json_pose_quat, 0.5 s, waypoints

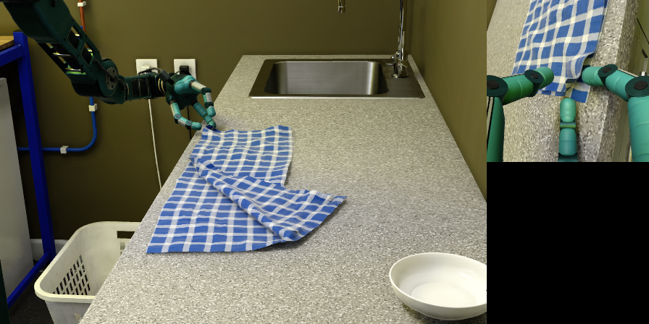R 510 5 942, 0 -88 -47, -21 46 -86, 34, tips 0 -25 152, 22 13 152, -22 13 152. Camera -425 -1362 1432, 57 75 -34, 79 -62 -3
{"arm": {"position": [0.510, 0.005, 0.942], "rotation": [0.055, 0.089, -0.854, 0.510], "gripper": 0.034, "thumb": [0.000, -0.025, 0.152], "index": [0.022, 0.013, 0.152], "middle": [-0.022, 0.013, 0.152]}}

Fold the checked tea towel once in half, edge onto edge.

{"arm": {"position": [0.510, 0.031, 0.971], "rotation": [0.046, 0.094, -0.900, 0.423], "thumb": [0.000, -0.026, 0.152], "index": [0.023, 0.013, 0.152], "middle": [-0.022, 0.013, 0.153]}}
